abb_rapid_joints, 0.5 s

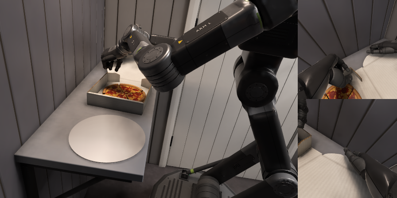R joints 26 16 -11 66 44 -50 -19, 582 -212 802, 7 24 -97, 95 27 14, 0, tips 65 96 80, 23 80 105, 5 84 111, -13 78 106, -32 69 91. L joints 47 16 -68 86 20 -61 79, 527 -38 884, 4 -37 -93, -100 -7 -1, 4, tips 15 -33 124, 15 -61 125, 6 -44 73, -10 -40 65, -22 -39 58. Torso joints 385. Base. Camera 161 826 1248, 19 -86 -47, -96 -27 12
T_ROB_R: MoveAbsJ [26.5,16.0,-10.9,65.9,44.0,-49.6,-19.0], vmax, fine, tool0;
T_ROB_R: g_MoveTo 0.0;
T_ROB_R: Set_thumb [64.6,95.9,79.9];
T_ROB_R: Set_index [23.0,80.3,104.8];
T_ROB_R: Set_middle [4.5,84.2,111.0];
T_ROB_R: Set_ring [-13.0,78.2,106.1];
T_ROB_R: Set_little [-31.9,68.8,91.1];
T_ROB_L: MoveAbsJ [47.4,16.2,-68.1,86.3,19.5,-60.9,79.1], vmax, fine, tool0;
T_ROB_L: g_MoveTo 4.2;
T_ROB_L: Set_thumb [14.6,-33.1,124.1];
T_ROB_L: Set_index [15.5,-60.6,125.5];
T_ROB_L: Set_middle [5.9,-43.9,73.2];
T_ROB_L: Set_ring [-9.7,-40.5,64.9];
T_ROB_L: Set_little [-21.8,-39.2,58.4];
Set_torso [384.8];
Set_base [0.0,0.0,0.0];

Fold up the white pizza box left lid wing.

T_ROB_R: Set_thumb [64.0,96.0,79.3];
T_ROB_R: Set_index [23.1,80.7,105.3];
T_ROB_R: Set_ring [-12.9,78.1,106.0];
T_ROB_R: Set_little [-32.2,69.5,91.7];
T_ROB_L: MoveAbsJ [43.0,11.5,-72.0,84.2,19.8,-43.9,73.3], vmax, fine, tool0;
T_ROB_L: g_MoveTo 0.0;
T_ROB_L: Set_thumb [14.7,-40.1,124.2];
T_ROB_L: Set_index [16.9,-50.7,125.7];
T_ROB_L: Set_middle [6.0,-44.0,74.4];
T_ROB_L: Set_ring [-9.7,-40.5,65.7];
T_ROB_L: Set_little [-20.7,-39.3,59.5];
Set_base [0.1,0.0,0.0];
